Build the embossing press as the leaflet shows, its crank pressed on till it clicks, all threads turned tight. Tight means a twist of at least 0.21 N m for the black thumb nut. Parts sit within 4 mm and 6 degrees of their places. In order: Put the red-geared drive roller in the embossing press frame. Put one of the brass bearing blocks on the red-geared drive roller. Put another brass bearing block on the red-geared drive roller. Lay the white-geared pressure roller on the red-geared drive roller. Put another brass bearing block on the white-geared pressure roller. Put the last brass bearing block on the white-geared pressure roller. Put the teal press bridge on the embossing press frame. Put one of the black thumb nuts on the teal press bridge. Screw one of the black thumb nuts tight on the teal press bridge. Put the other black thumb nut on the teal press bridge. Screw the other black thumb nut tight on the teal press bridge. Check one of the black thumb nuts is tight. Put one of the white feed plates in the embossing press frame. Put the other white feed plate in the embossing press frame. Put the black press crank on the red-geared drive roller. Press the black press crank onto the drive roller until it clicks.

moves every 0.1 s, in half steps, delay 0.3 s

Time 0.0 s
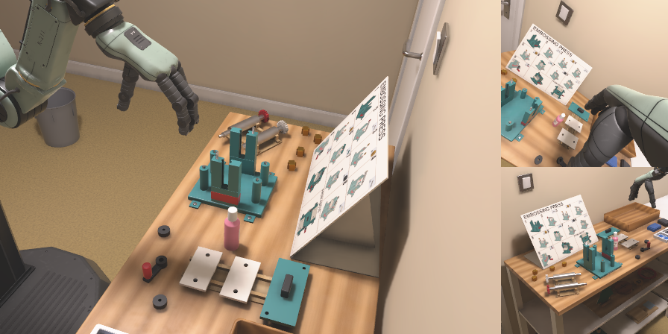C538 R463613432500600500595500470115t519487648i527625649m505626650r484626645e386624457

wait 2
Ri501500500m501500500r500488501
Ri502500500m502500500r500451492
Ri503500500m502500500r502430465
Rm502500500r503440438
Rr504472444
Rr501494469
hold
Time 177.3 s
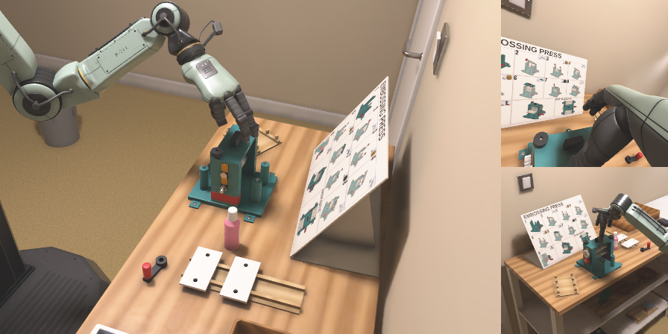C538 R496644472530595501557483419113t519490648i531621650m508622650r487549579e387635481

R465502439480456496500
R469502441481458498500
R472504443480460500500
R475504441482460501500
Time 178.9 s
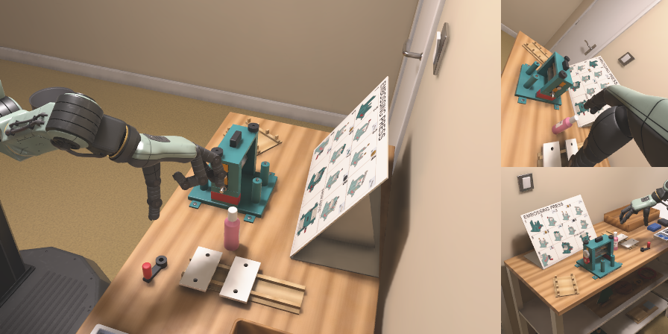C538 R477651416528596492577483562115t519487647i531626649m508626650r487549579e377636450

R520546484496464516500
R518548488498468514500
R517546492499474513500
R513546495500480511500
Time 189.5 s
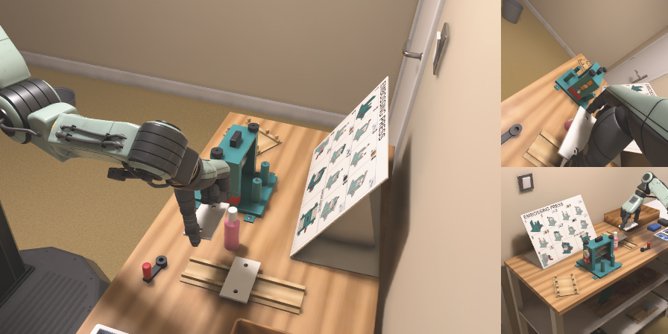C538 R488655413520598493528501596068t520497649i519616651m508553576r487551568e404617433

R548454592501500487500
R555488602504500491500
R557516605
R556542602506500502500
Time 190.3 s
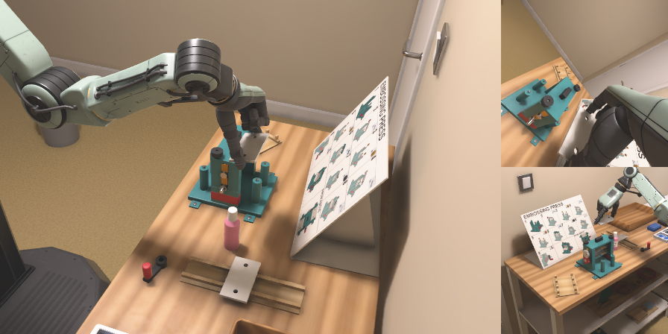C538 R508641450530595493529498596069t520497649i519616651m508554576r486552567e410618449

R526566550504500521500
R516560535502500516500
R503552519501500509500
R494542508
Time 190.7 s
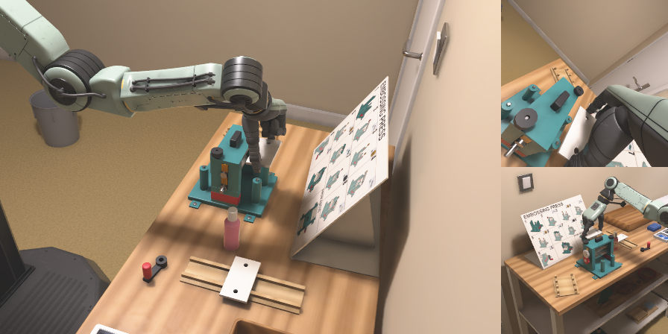C538 R516657466515599497529499596069t520497649i519616651m508554576r486552567e419612456

R492532503
R493522501
R496512500
hold
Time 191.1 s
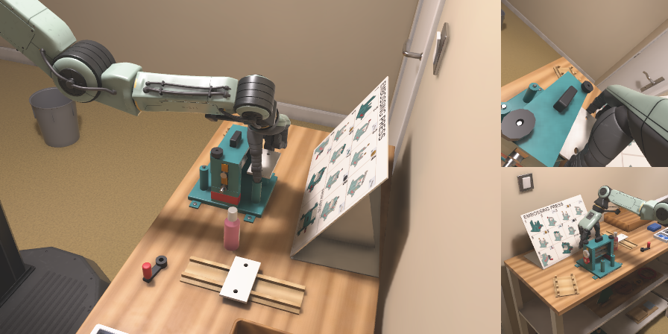C538 R517667470508600497529500596069t520497649i519616651m508554576r486552567e424608458

hold
R500500500
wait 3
R498502499
R498504499502500501500
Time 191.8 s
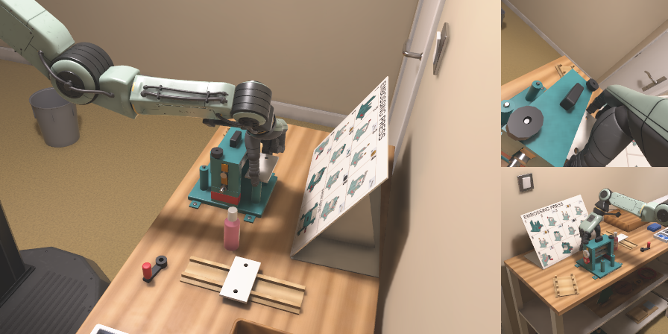C538 R516670470509600497529500596069t520497649i519616651m508554576r486552567e423609458

R496506498
R499506497503500499500
R498508499
R500508500
R500508500
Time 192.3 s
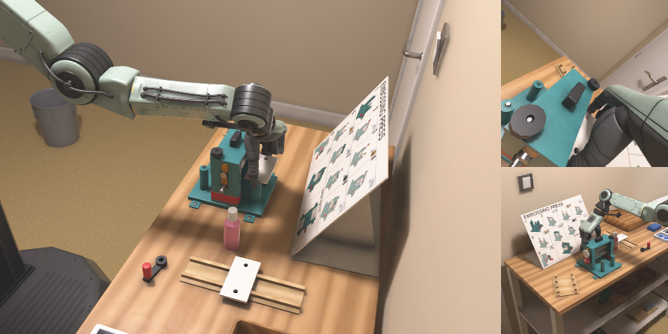C538 R515671470508600498529499596069t520497649i519616651m508554576r486552567e423609458

R500506500
hold
hold
hold
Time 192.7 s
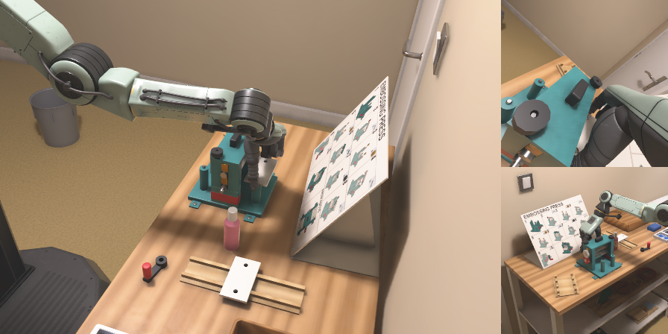C538 R515673470509600499529499596069t520497649i519616651m508554576r486552567e422609457

Rt499507501i500494501
Rt500502500i500498500
Rt500499500i500501500
hold
R500500500t500499500
Rt500499500i500501500
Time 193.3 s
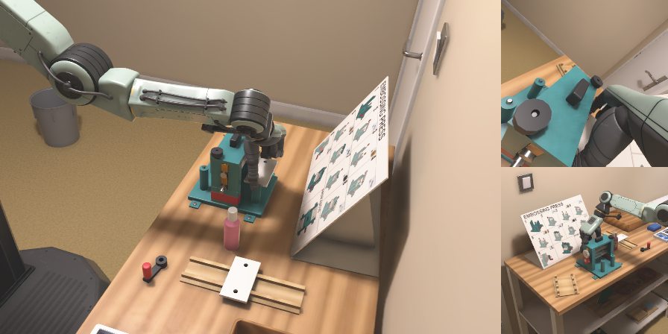C538 R515673470509600499529499596069t520497649i519617650m508554576r486552567e422609458

Rt500497500i500502499
Rt500492499i500505499m500499504r500499504
Ri500507498m500499507r500499506
Ri500507498m500500507r500499506
Rm500500507r501499507
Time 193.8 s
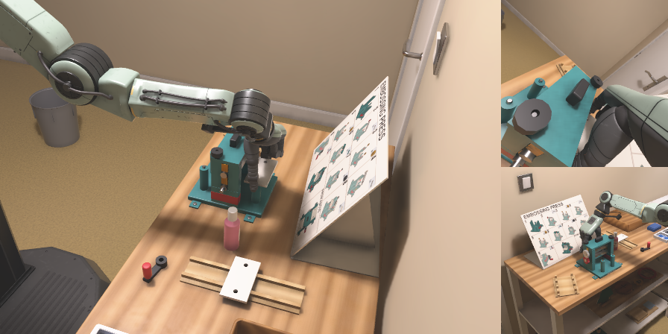C538 R515673470509600499529498596073t520493649i519618651m508554576r486552567e422609458

Rm500500507r501499506
Rr500498505
Rm500500503r500499503
hold
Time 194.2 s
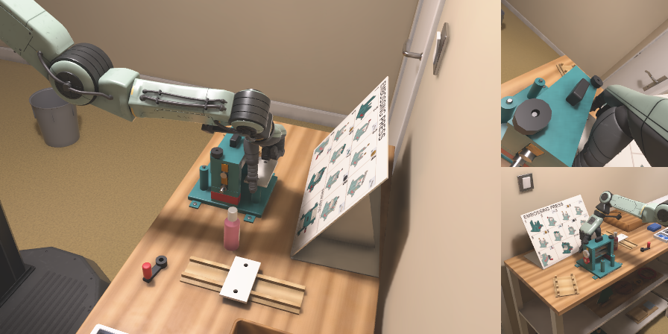C538 R515673470509600499529499596082t519487648i519625648m508553585r486550576e422609458

Rm500500501
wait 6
R500498500
R500492500
R503480499
R503468499
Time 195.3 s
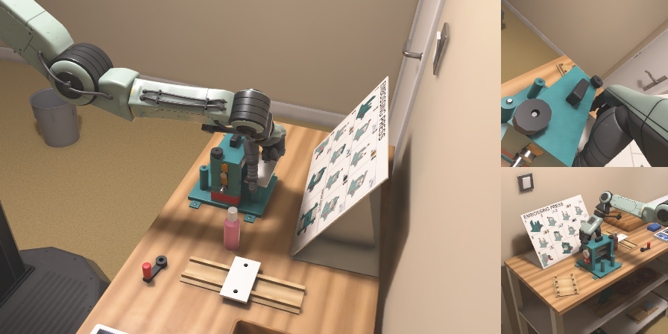C538 R515673470509600499529499596082t520487648i519625648m508553590r487548580e422609458

R505452498
R505444498
R505440498
R502442494500500500500
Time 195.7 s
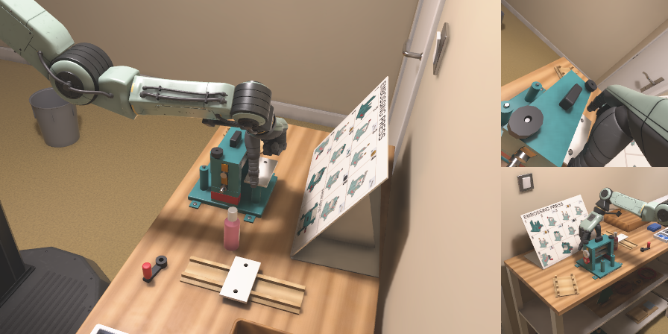C538 R516667470509600499529499596082t520487648i519625648m508553590r487548580e423609457

R500446480500500496500
R492454462498500490500
R478464434494500482500
R467474410491500475500
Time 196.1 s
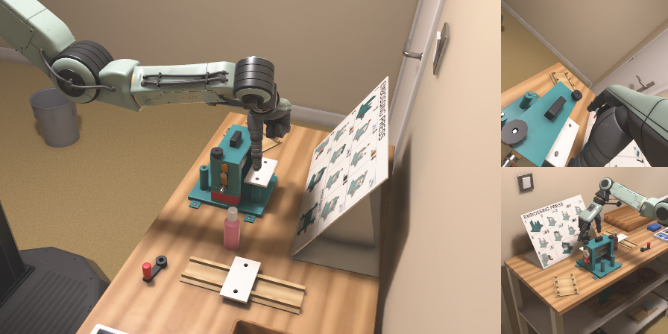C538 R517654469510599499529498596082t520487648i519625648m508553590r487548580e424608457

R461480392491500470500
R459482382490500467500
R458486380488500467500
R457492382488498467500
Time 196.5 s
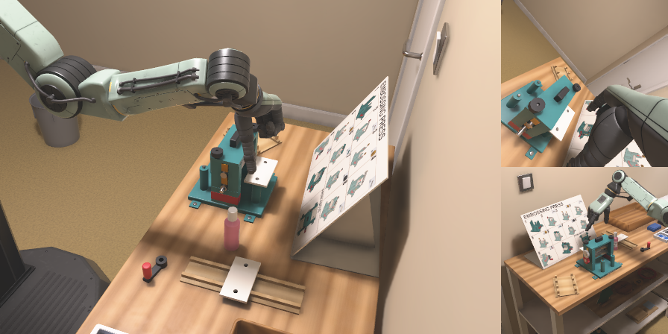C538 R512647452526596494529498596082t520487648i519625648m508553590r487548580e417614452

R458504384488498467500
R459518387489500465500
R464544400487500464500
R471568420486500466500
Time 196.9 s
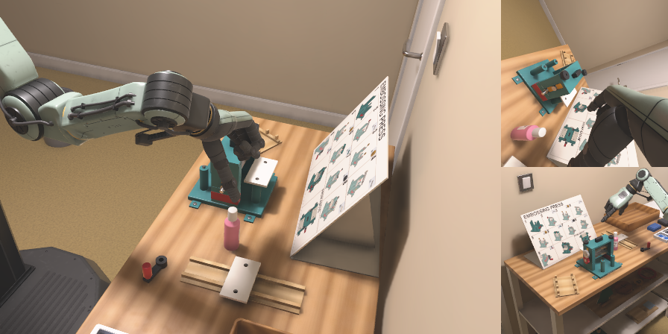C538 R504643426550586486528499596082t520487648i519625648m508553590r487548580e403622444

R480594446489500469500
R490610467491502475500
R498610484494502482500
R506600496496500490500
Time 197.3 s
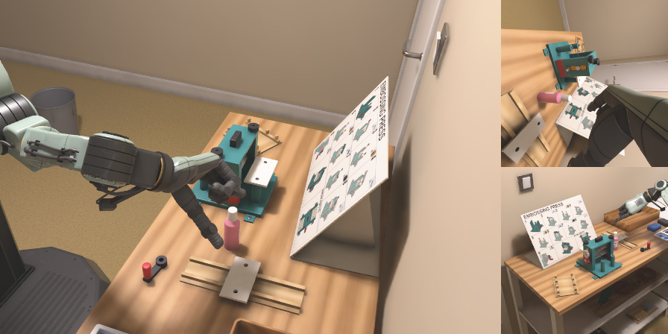C538 R497654405571568480527500596082t520487648i519625648m508553590r487548580e389628440

R512576498496500494500
R513550499
R509528499
R504512502500500500500
